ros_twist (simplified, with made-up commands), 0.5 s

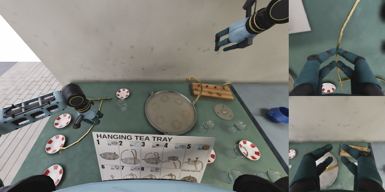R 581 -331 409, 64 0 -76, 0 -100 0, 20, tips 19 -18 131, 19 18 131, -19 18 131, -19 -18 131. L 378 264 98, 0 0 -100, 19 98 0, 0, tips 19 6 130, 19 -7 130, -19 -7 130, -19 6 130. Base. Head 0 52. Camera 128 0 635, 61 0 -79, 0 -100 0

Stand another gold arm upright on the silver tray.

right_twist: {linear: {x: 0.001, y: 0.000, z: 0.000}, angular: {x: 0.00, y: 0.00, z: 0.00}}
right_gripper: {position: 0.020}
right_thumb: {thumb_x: 0.000, thumb_y: 0.000, thumb_z: 0.000}
right_index: {index_x: 0.000, index_y: 0.000, index_z: 0.000}
right_middle: {middle_x: 0.000, middle_y: 0.000, middle_z: 0.000}
right_ring: {ring_x: 0.000, ring_y: 0.000, ring_z: 0.000}
left_twist: {linear: {x: 0.092, y: -0.121, z: 0.131}, angular: {x: -0.58, y: 0.25, z: 0.57}}
left_gripper: {position: 0.000}
left_thumb: {thumb_x: 0.000, thumb_y: 0.000, thumb_z: 0.000}
left_index: {index_x: 0.000, index_y: 0.000, index_z: 0.000}
left_middle: {middle_x: 0.000, middle_y: 0.000, middle_z: 0.000}
left_ring: {ring_x: 0.000, ring_y: 0.000, ring_z: 0.000}
cmd_vel: {linear: {x: 0.000, y: 0.000}, angular: {z: 0.000}}
head: {pan: 0.00, tilt: 0.00}
